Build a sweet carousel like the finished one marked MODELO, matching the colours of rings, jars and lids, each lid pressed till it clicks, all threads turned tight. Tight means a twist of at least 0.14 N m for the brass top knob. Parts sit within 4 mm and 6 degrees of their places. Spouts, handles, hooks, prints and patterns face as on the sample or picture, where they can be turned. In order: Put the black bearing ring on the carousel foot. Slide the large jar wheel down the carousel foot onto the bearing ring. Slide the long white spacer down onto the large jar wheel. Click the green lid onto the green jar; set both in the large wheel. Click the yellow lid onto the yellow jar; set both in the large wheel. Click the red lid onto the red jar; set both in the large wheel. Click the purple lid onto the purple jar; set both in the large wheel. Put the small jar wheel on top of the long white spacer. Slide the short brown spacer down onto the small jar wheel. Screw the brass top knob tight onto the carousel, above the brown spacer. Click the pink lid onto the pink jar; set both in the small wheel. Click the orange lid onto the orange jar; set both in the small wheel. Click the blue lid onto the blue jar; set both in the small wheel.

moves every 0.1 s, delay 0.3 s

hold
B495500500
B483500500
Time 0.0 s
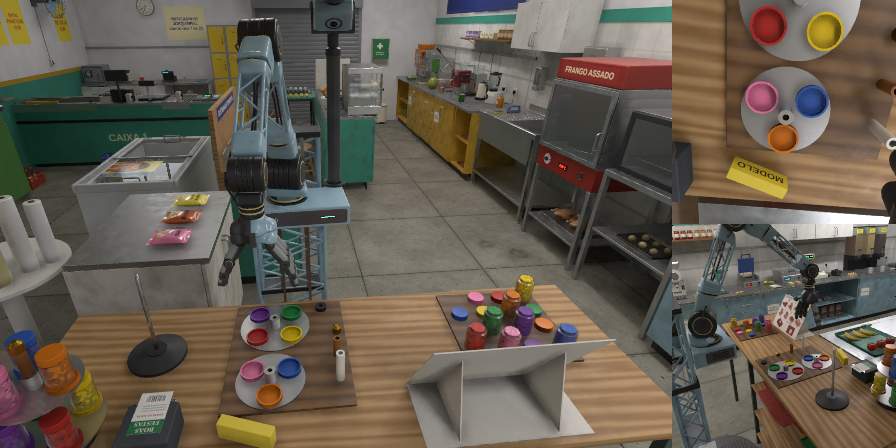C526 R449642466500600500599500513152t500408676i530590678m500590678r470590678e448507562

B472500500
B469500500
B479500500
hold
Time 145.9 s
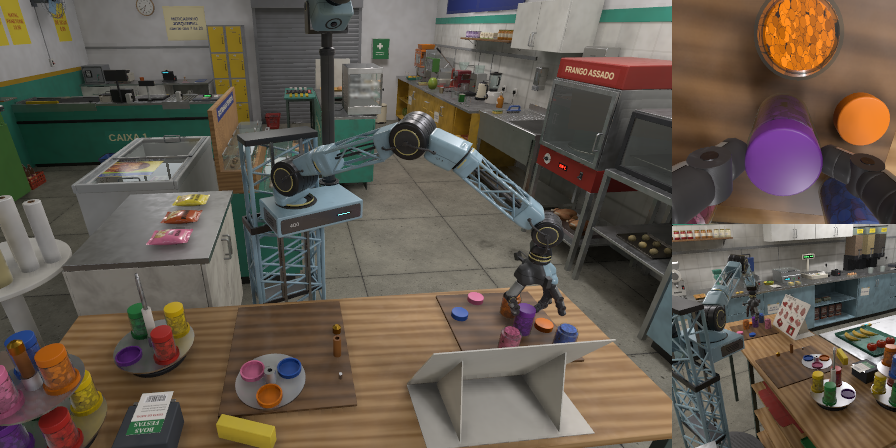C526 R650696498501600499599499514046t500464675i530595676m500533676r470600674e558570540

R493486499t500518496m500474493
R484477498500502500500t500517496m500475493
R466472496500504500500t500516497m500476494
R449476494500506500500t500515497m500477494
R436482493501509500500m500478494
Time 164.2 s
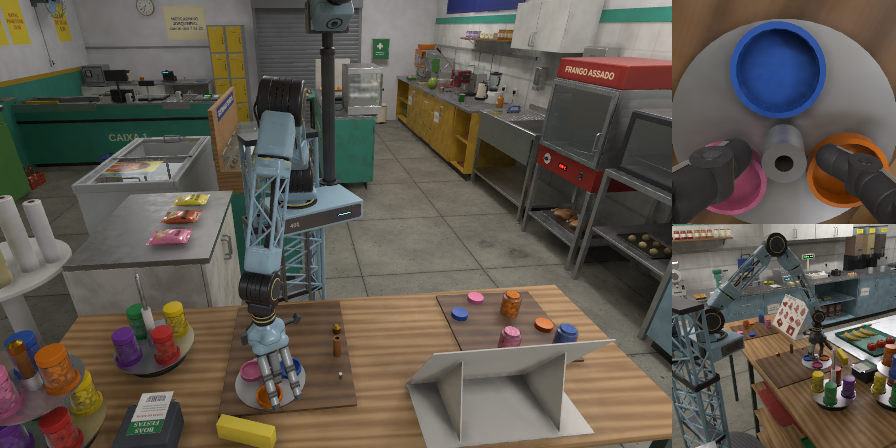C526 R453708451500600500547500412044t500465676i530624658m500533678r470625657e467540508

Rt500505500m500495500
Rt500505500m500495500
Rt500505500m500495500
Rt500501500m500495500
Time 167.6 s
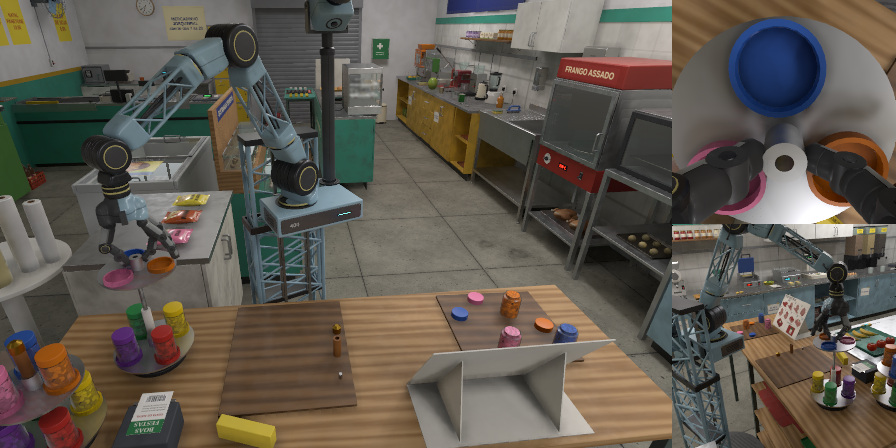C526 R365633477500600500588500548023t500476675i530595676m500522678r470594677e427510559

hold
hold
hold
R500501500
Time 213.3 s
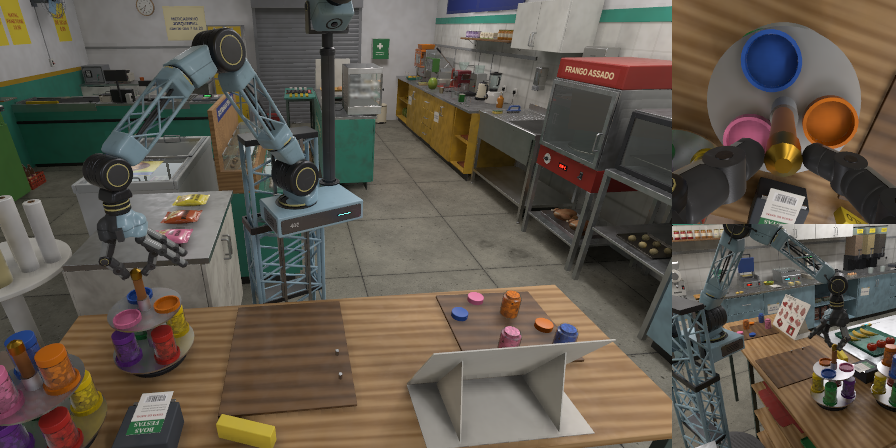C526 R364643477500600500594500533024t500475676i530624657m500523679r470624657e418513559

R500500500500508500500t500515495i500493506m500479491r500493506
R500500500500518500500i500491507m500479491r500492506
R500500500500529500500t500515495i500490507m500478491r500492506
R500499500500538500500i500493505r500492506
R500499500500544500500i500497502r500492505
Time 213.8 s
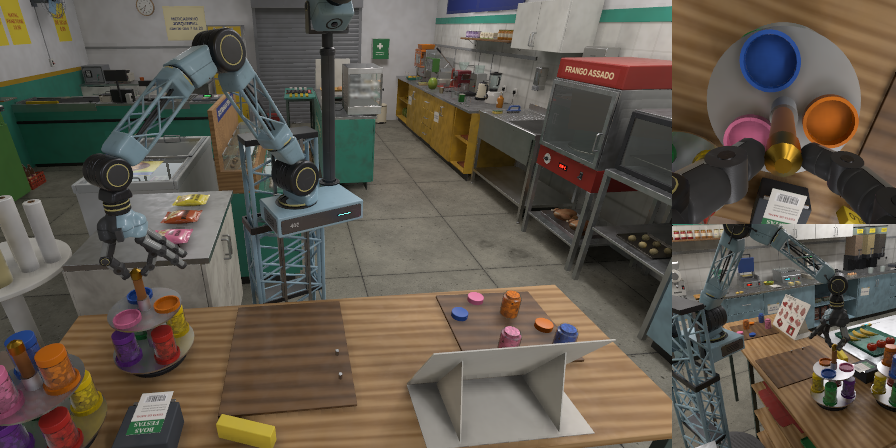C526 R364644477500600500596500526022t500476676i530619662m500521678r470619661e419513559

R500499500500546500500r500492505
R500499500500547500500r500492505
R500500500500547500500r500492505
R501499500500547500500i500503498r500492505
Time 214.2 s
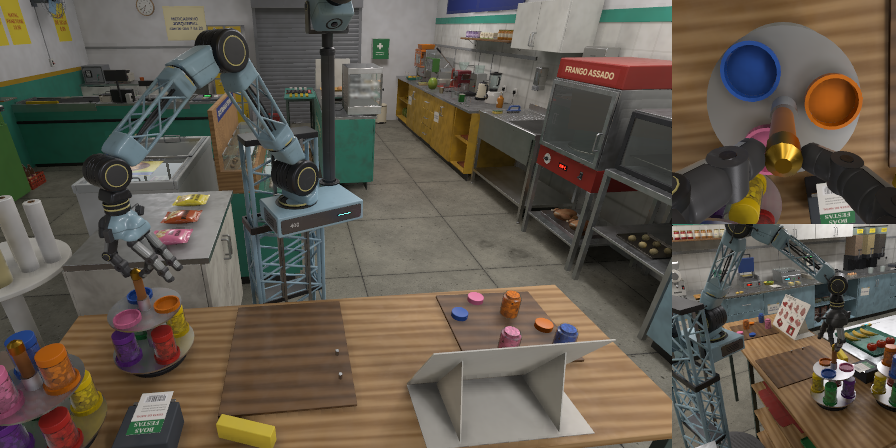C526 R364644477500600500596500473021t500476676i530606672m500521678r470610668e422513556

R501499500500547500500r500491504
R501500500501547500500
R501500500501548500500
R501499500500548500500
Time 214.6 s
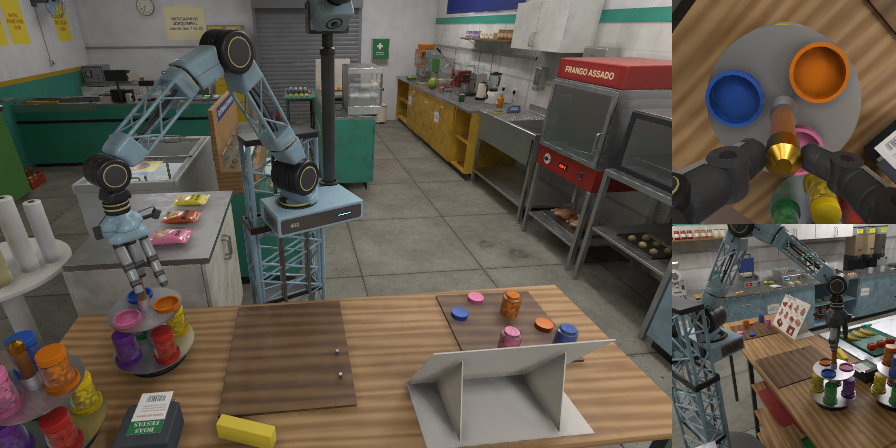C526 R364644477500600500559500419021t500476676i530605672m500520678r470601674e427513553

R501499500500547500500
R501499500500547500500r500499501
R501500500500547500500
R501499500500548501500e509500494
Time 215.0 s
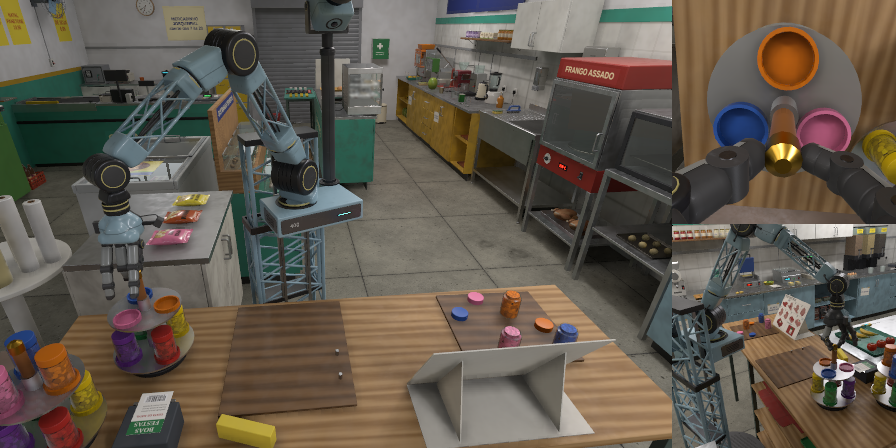C526 R364644477500600500496500400021t500476676i530605672m500521678r470595675e431513549

R501499500500549500500
R501500500500550500500
R501500499500550500500
R501499499500549500500
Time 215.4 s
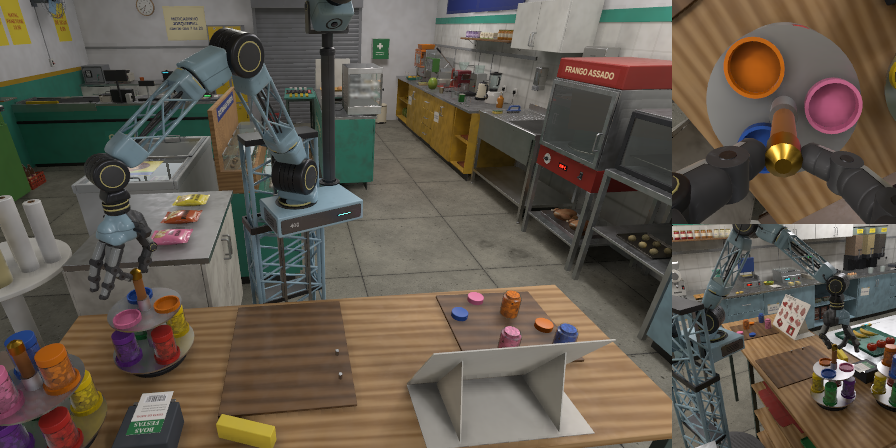C526 R364644477500600500442500419021t500476676i530605672m500521678r470595676e434514547

R501499499500549500500
R501499499500549500500
R501499499500549500500
R501499499500549500500
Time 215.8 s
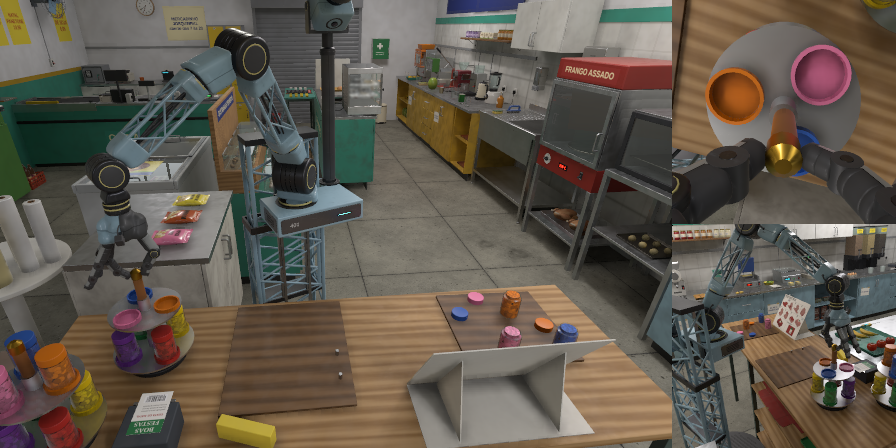C526 R364644477500600499401500484021t500476676i530605672m500521678r470594676e439515542

R501500499500550500500
R501499499501550500500
R500499499501549500500
R500500499500548501500
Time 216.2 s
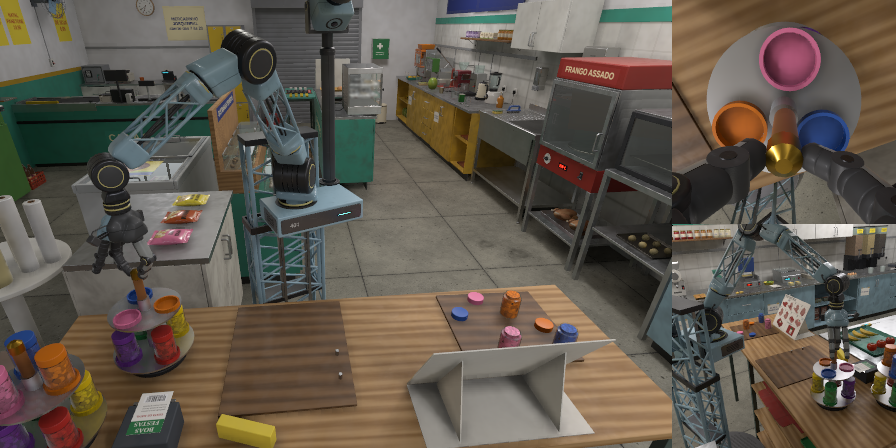C526 R364643478500600499410500543021t500476676i530605672m500521678r470594676e443516538

R500499499500541501500
R500499499500532500500
R500499499500518500500
R500499500500507500500
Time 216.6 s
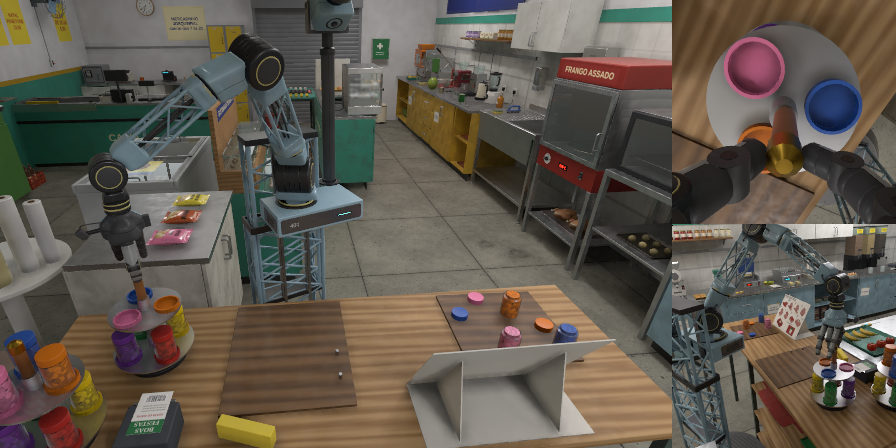C526 R364643477499600499465500594021t500477676i530605672m500521678r470594676e451519532

hold
hold
R500499500500508500500t500515494m500475489
R500499500500518500500t500516494m500473489
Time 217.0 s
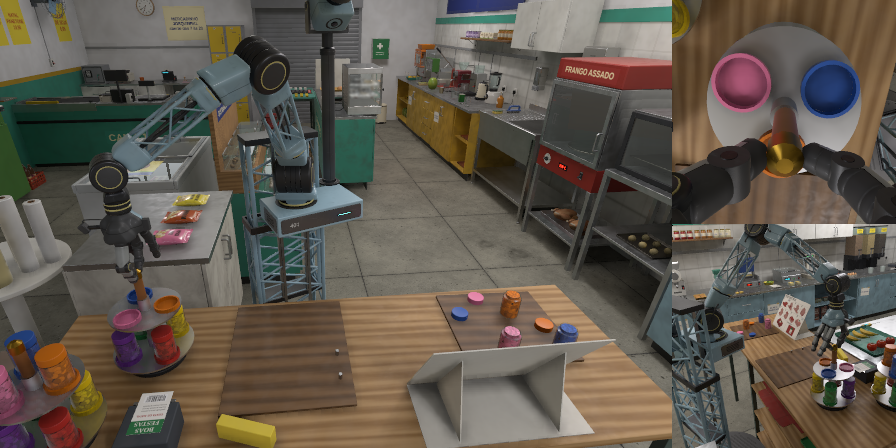C526 R364643477499600500487500599021t500477676i530605672m500521678r470594676e453520530

R500499500500528500500
R500499500500535500500
R500499500500540500500
R500499500500542500500
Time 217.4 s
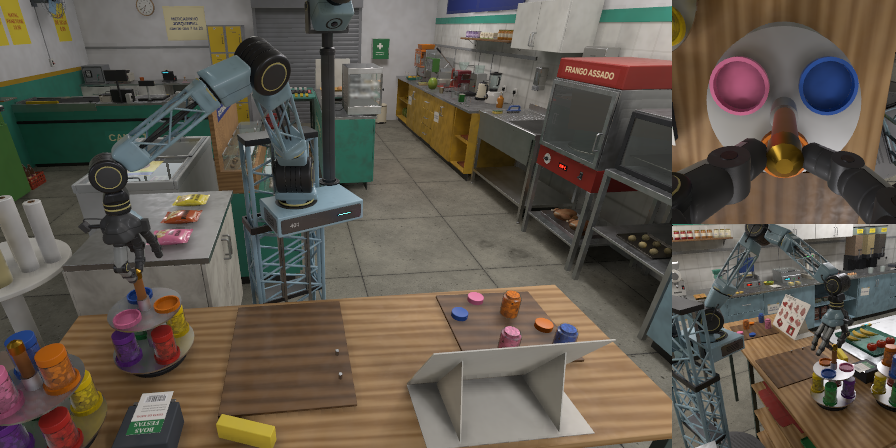C526 R364643477499600500504500600021t500477676i530605672m500521678r470594676e454522528

R500499500500536500500
R500499500500527501500
R501499500500515500500
hold
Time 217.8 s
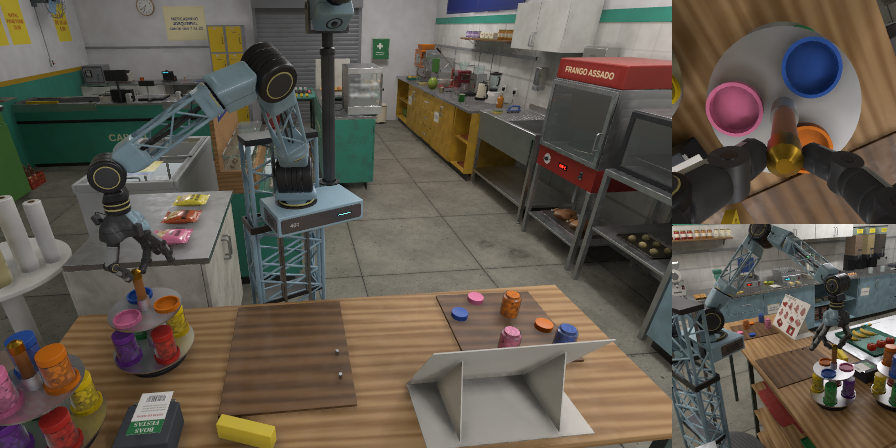C526 R364643477500600500556501583021t500477676i530606672m500521678r470594676e459526522

hold
hold
hold
R499498501t500508497i500501499m500486495
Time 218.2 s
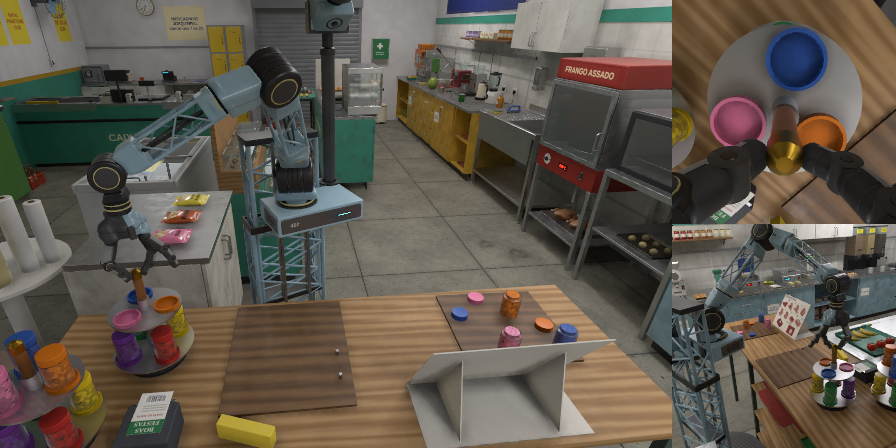C526 R364644477500600499570501572020t500477676i530606672m500521678r470594676e461527521

Rt500499500i500501500m500499500
R500497501m500501500
R500496501i500502499
R500490500t500500499m500500499
R502483500t500499499i500499501m500500499
R510478502500499500500t500496499i500501500m500504499r500502499
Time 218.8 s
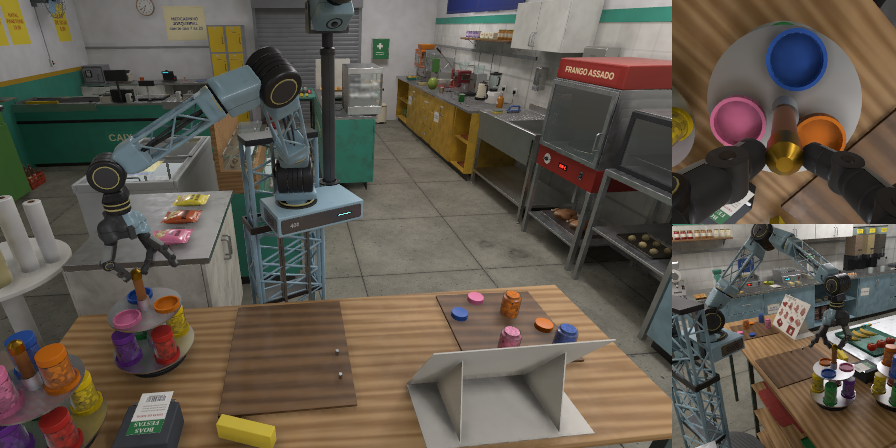C526 R364643477500600499569501572025t500475676i530605672m500523679r470594676e461527521

R522478505500497500500t500492501i500509493m500508500r500515492
R540485508501494500500t500489501i500509494m500511500r500520489
R554494511501490500500t500488501i500512492m500512500r500522486
R564503513500485500500t500487500i500512490m500512500r500516489
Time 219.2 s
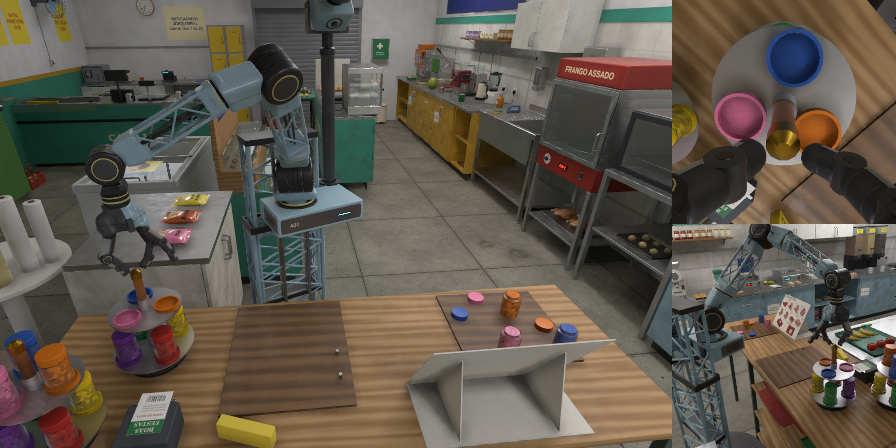C526 R366636477500600499569501572028t500473675i530605672m500525678r470595676e464523526

R568508514500481500500t500488500i500508493m500511500r500511491
R569511514501477500500i500505496r500507494
R568514513501474500500i500508493
R568516513501472499500i500505496e506481545
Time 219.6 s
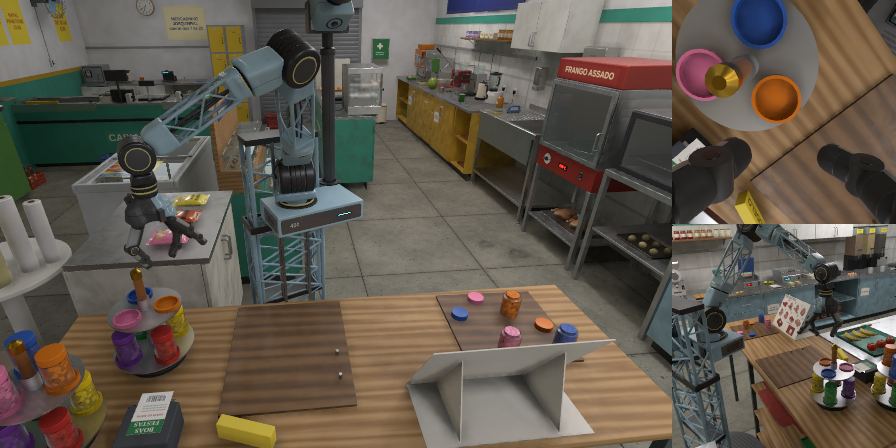C526 R385634481499600499559501581051t500462676i530618663m500537678r470617663e474516537

R567516515501471499500i500504496r500501499e501483543
R567516515501471499500
R568517514500471499500
R568518514500472499500
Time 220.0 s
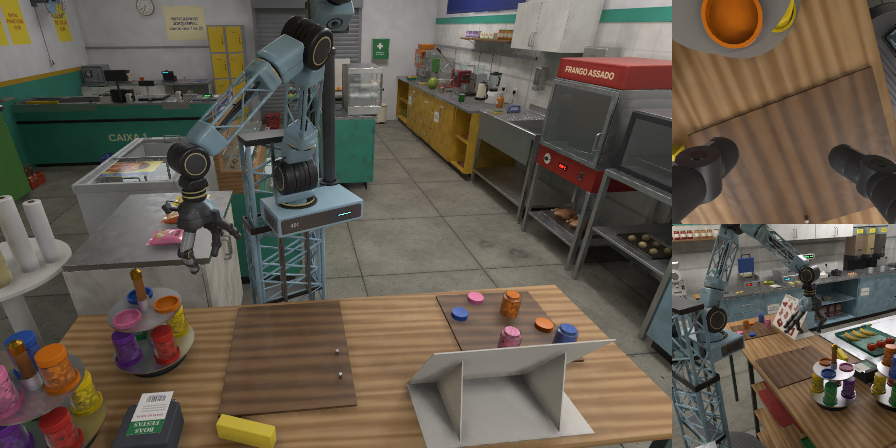C526 R416641487499600499523501597066t500454676i530624658m500544678r470624657e481505560

R567517515500472499500
R567517515501472500500
R567518515501471500500
R567518516500471499500
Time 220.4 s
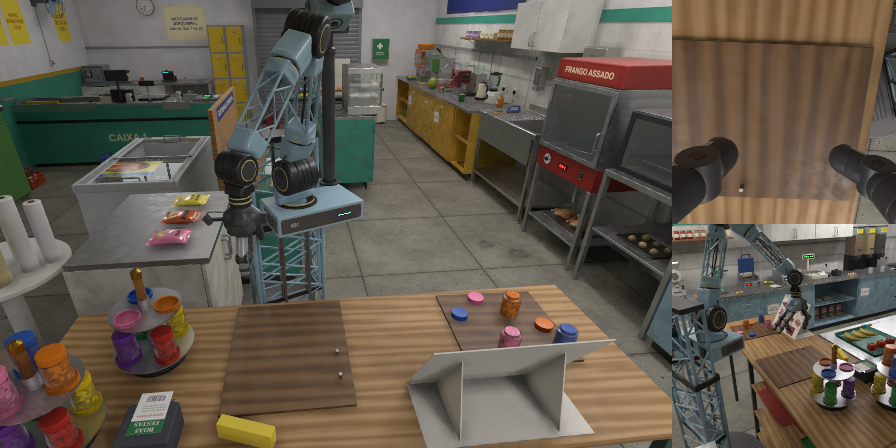C526 R443648493499600499483501598066t500454676i530624657m500544678r470624657e481502573

R566518517500472498500
R566518517500472499500
R567519516500472499500
R567519517501471499500
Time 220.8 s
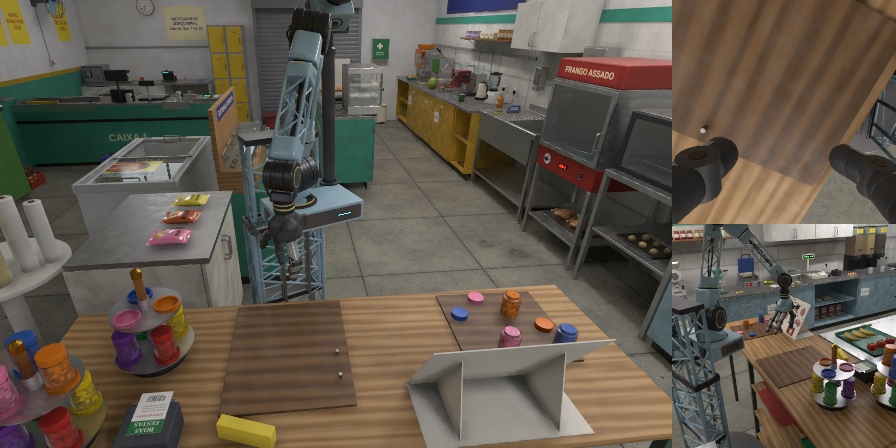C526 R467654498499600500449500586066t500454676i530624657m500544678r470624657e483501576

R566519518501471499500
R566519517500472499500
R567519517500472498500
R566519517501473498500
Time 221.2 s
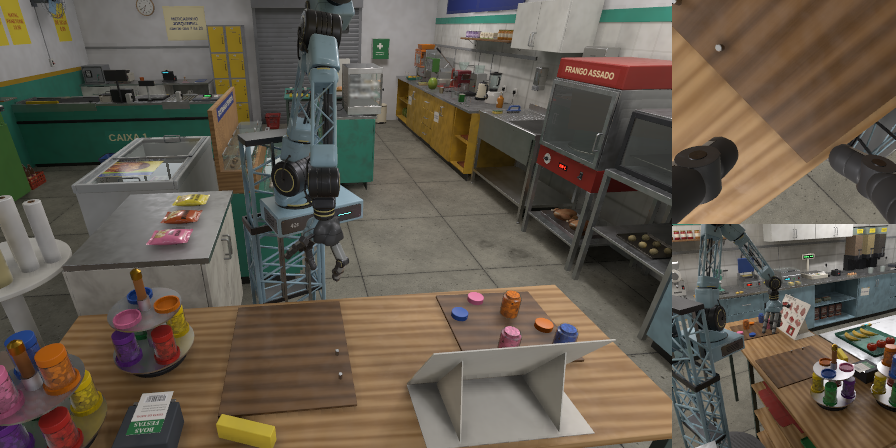C526 R498663506499600500416499555066t500454676i530624657m500544678r470624657e493503577

R565519517501475499500
R566519516500479499500
R567519517500483499500
R567519517500488499500
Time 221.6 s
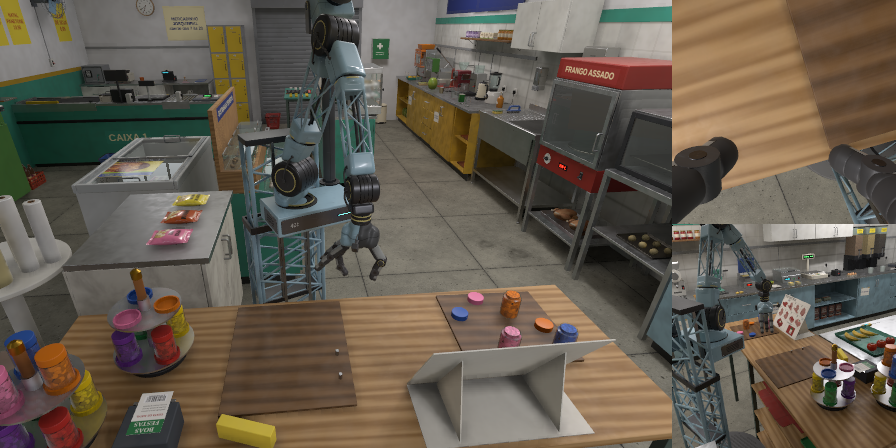C526 R521670512499600500403499523066t500454676i530624657m500544678r470624657e502506575

R567519516500493499500
R567519516500497498500
R566519516500499498500
R566519516
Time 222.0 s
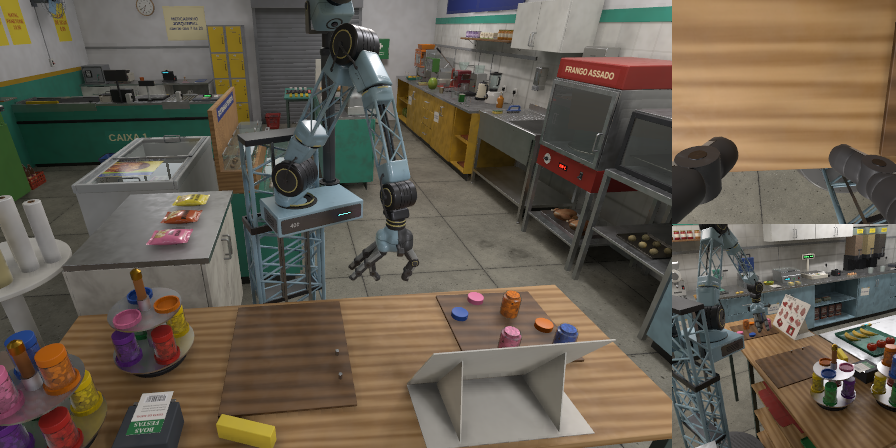C526 R548678519498600500400498498066t500454676i530624657m500544678r470624657e517512575

R567519516
R567519517
R566519517
R566519517
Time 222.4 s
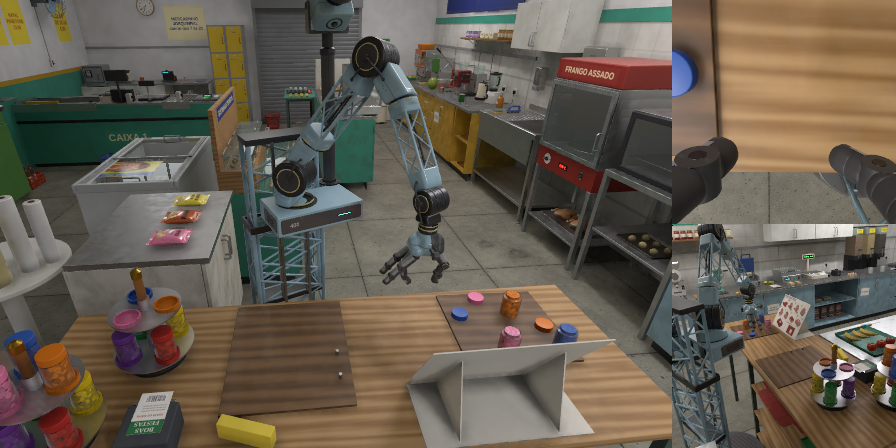C526 R578686526499600500400499494066t500454676i530624657m500544678r470624657e538525579

R565519516
R559517515
R550515512
R537511508
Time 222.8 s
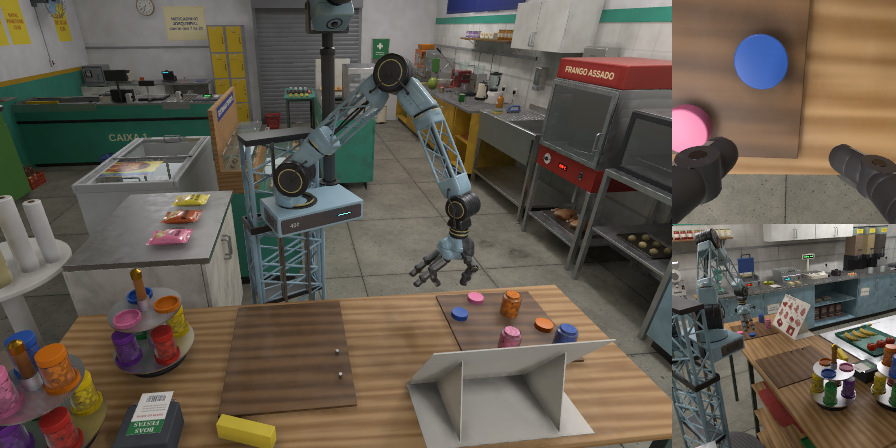C526 R602693532499600500400499495066t500454676i530624657m500544678r470624657e550534583

R525507505
R512503502
hold
hold
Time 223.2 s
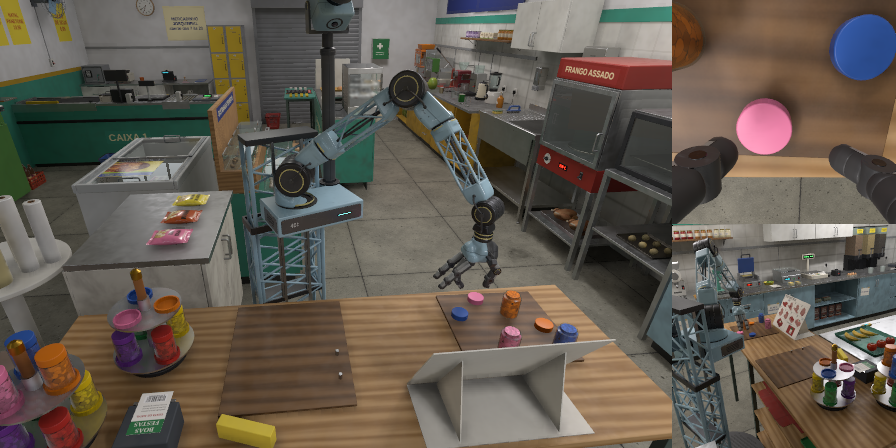C526 R624700538499600500400499495066t500454676i530624657m500544678r470624657e562547588

R500499499
hold
R500504500
R499513500
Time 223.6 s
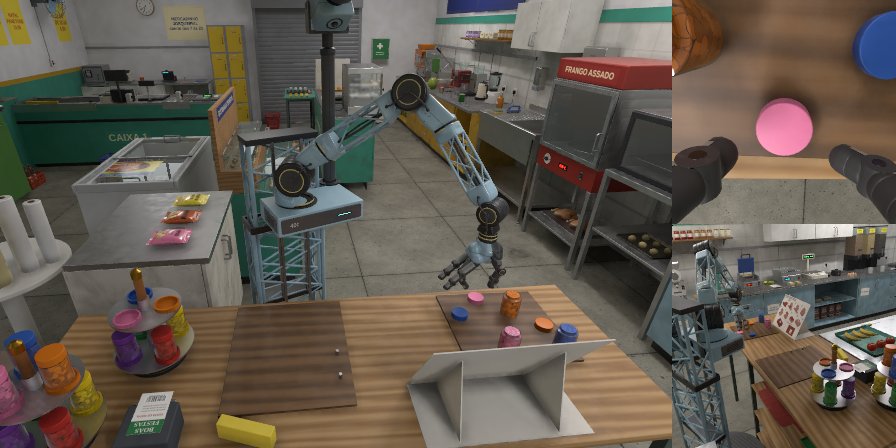C526 R626700538500600499400500495066t500454676i530624657m500544678r470624657e562547588

R499522500
R500528500
R500525500
R500518500
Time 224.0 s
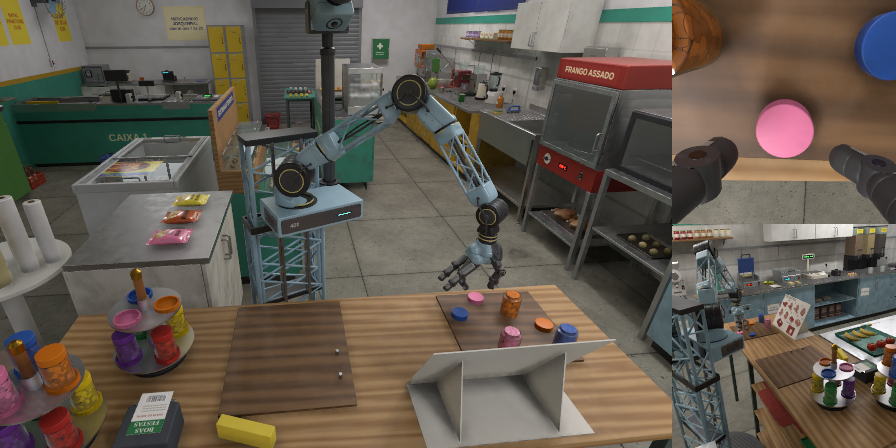C526 R626703538500600499400500495066t500454676i530624657m500544678r470624657e564550587

R500508499
R499503500
hold
R499500500
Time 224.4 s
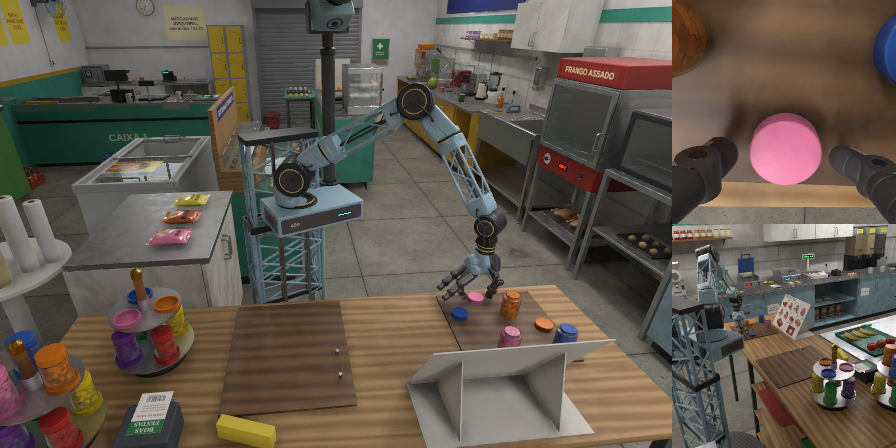C526 R626712538500600499400500495066t500454676i530624657m500544678r470624657e567555585

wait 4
R499500499
hold
hold
hold
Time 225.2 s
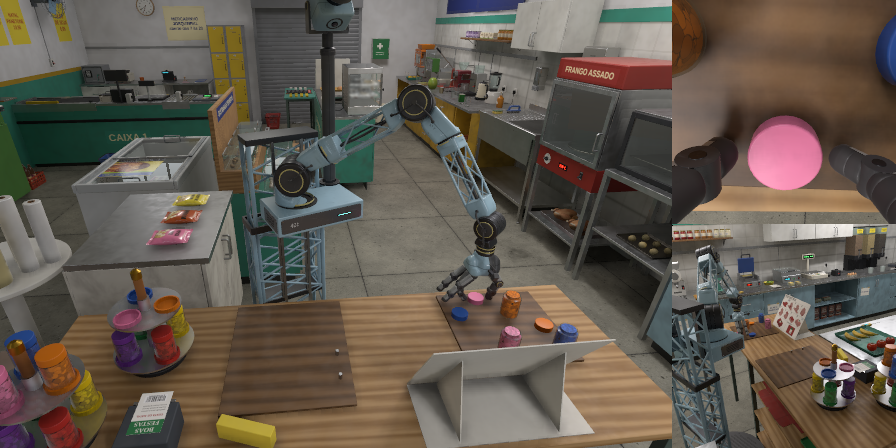C526 R626713538500600499400500495066t500454676i530624657m500544678r470624657e567555585

R500499501t500502500m500498500
R500499502t500505500m500495500
hold
Rt500505500m500495500
Rt500505500m500495500
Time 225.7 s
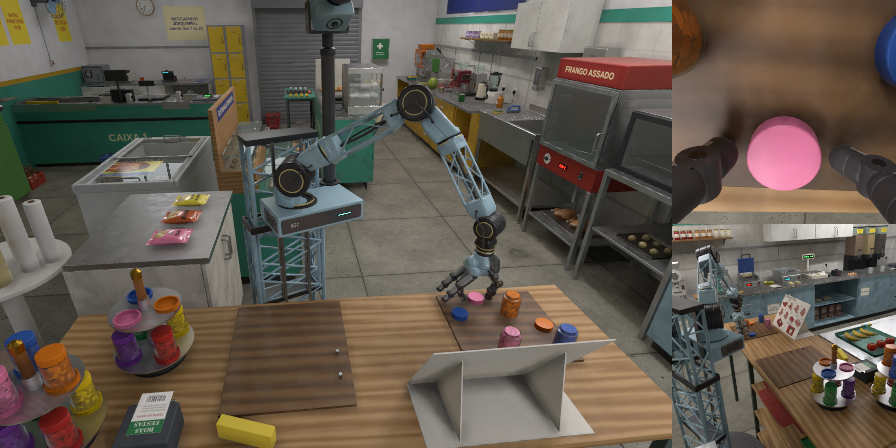C526 R626712538500600499400500495065t500454676i530624657m500543678r470624657e567555585

R499499499t500505500m500495500
R499493500t500505500m500495500
R499487499t500501500m500499500
R499481493t500509498i500497503m500486497r500497503e492489496
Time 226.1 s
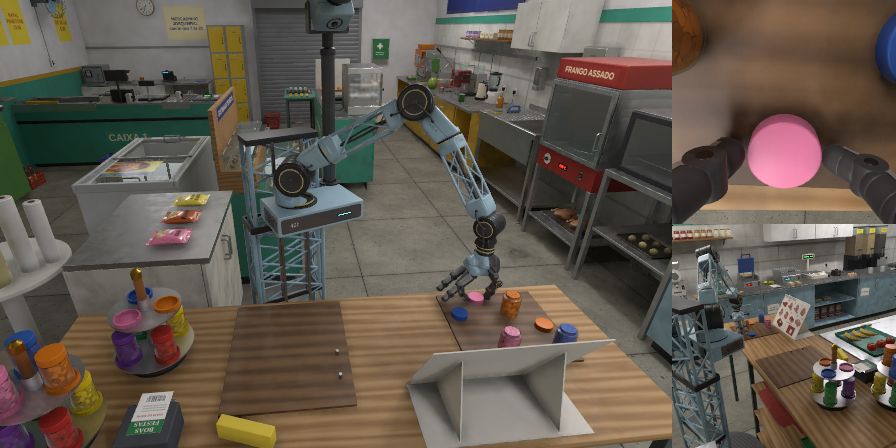C526 R626712539500600499400500495054t500460676i530624657m500537678r470624657e567555585

R498479484t500517495i500493506m500473491r500494505
R497477469t500524493i500493506m500464487r500493506
R495475458i500492506r500492506
R495473448t500524493i500492506m500465488r500492506
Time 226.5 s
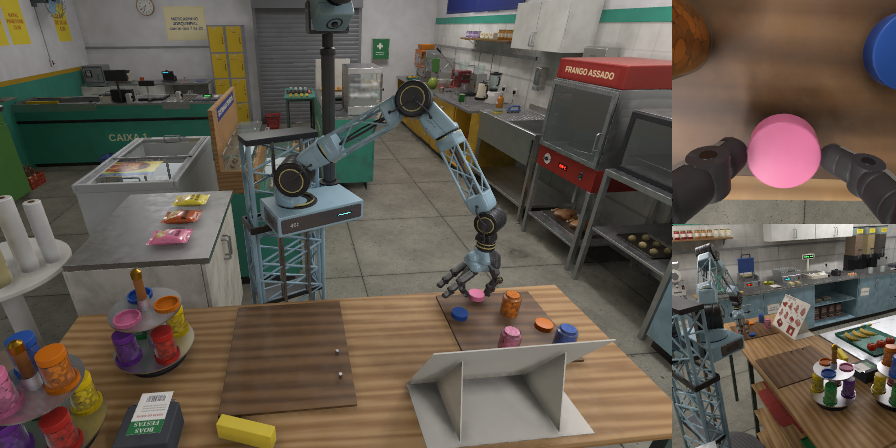C526 R625706536500600499400500495049t500462676i530622659m500535678r470622659e564551584

R497472442i500492506r500492506
R502474439i500492505r500492505
R507477438i500492505r500492505
R510479439i500492505r500492505
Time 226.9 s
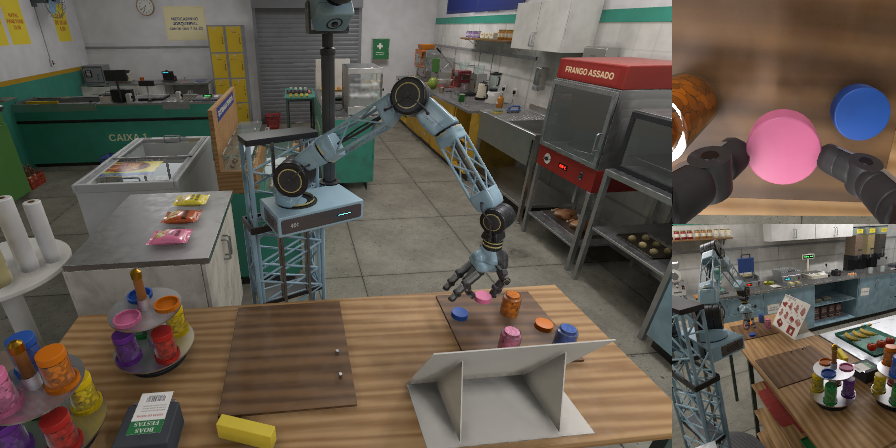C526 R624697519500600499400500495047t500463676i530614666m500534677r470614665e561549578

R511479440500500500500i500492505r500492505
R510480447i500492504r500492505
R508482455
R505487468
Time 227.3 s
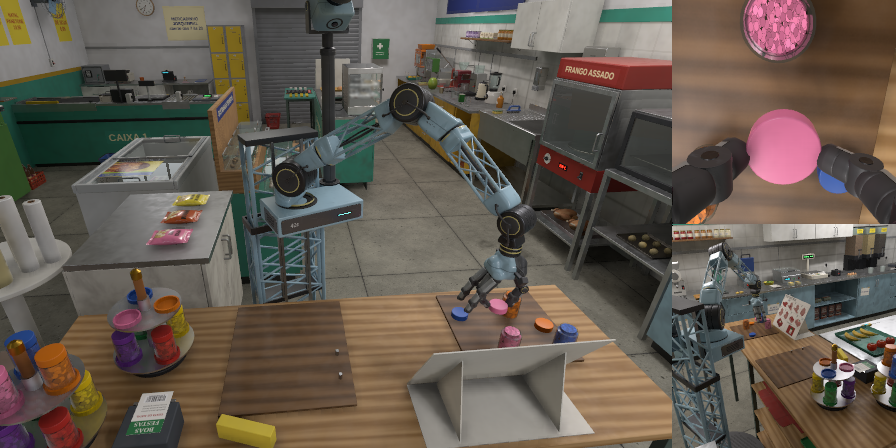C526 R627686492499600500400499494047t500463676i530603672m500534677r470604672e560554562

R502491479i500496502r500498501
R501496490
hold
hold
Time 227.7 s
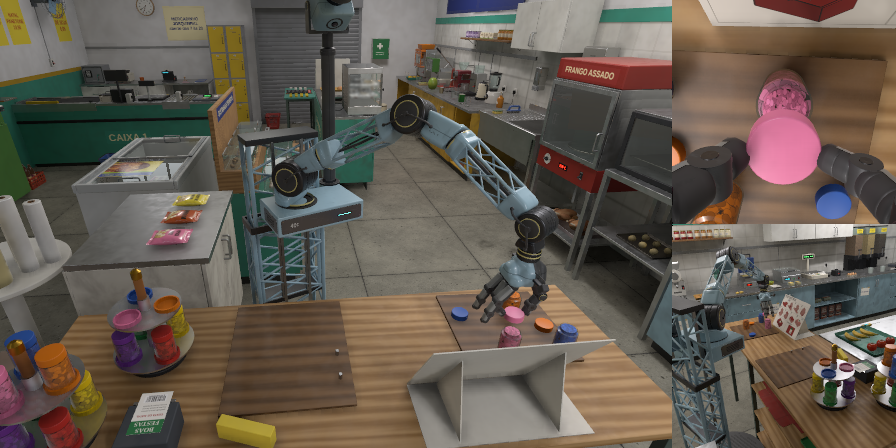C526 R629681478499600500400499494047t500463676i530598675m500534677r470598675e560559555

hold
hold
R499507499
R499514498
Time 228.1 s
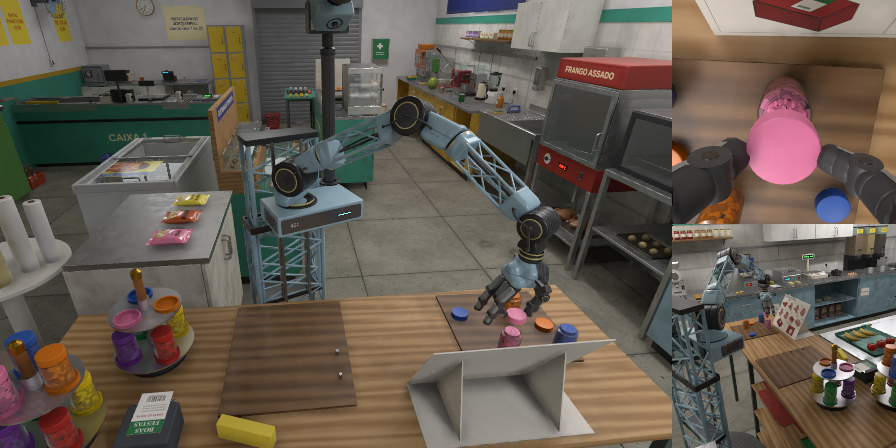C526 R629680477500600500400500494047t500463676i530595677m500534677r470597676e560560553

R499523497
R499525498
R499524500
R500518500
R500515500
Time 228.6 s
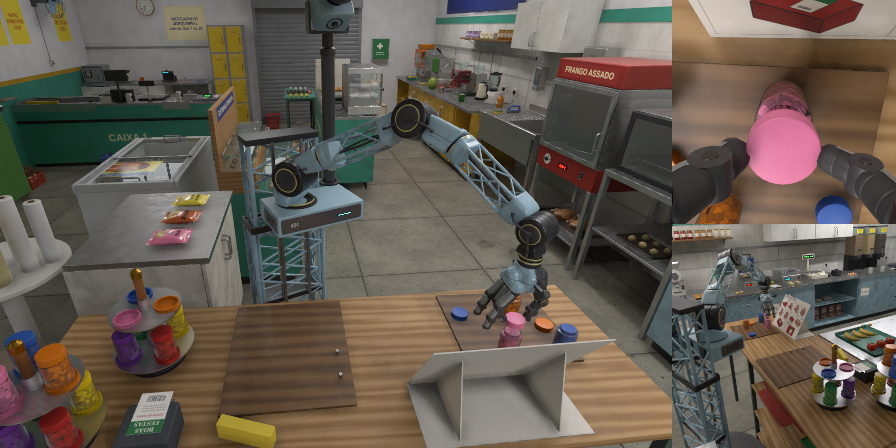C526 R629685476500600500400500494047t500463676i530595677m500534677r470597676e561562552

R499514500
R499514500
R499516500
R499516499
